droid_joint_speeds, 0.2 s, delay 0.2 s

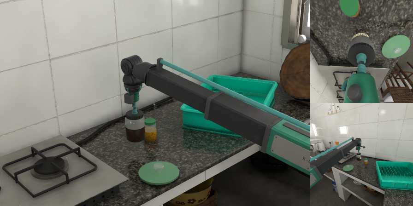R joints 38 99 197 246 0 -99 80, 772 -555 1060, 0 0 -100, -89 46 0, 0. Torso joints 603. Camera 550 1022 1793, 8 -91 -40, -100 -7 -3

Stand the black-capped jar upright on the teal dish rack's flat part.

[0.00, 0.05, 0.002, 0.001, 0.00, -0.05, 0.04, 1.00, 0.001]
